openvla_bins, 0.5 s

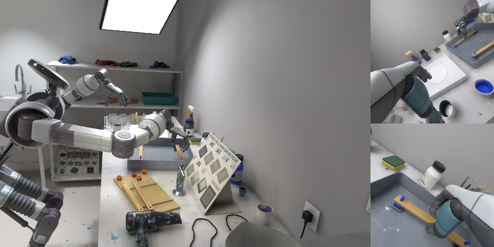R -40 170 1953, -4 97 23, 98 0 17, 32, tips 21 31 154, 30 84 155, 6 84 155. L -535 -146 2246, -7 96 28, -99 -4 -13, 119, tips 21 14 152, 30 -130 154, 6 -130 154. Base. Camera 1560, 8 -96 -27

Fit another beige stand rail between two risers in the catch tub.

110 111 53 129 118 127 68 128 129 128 128 128 128 127 128 128 128 128 128 128 128 128 255 128 128 128 128 128 128 128 128 128 128 128 128
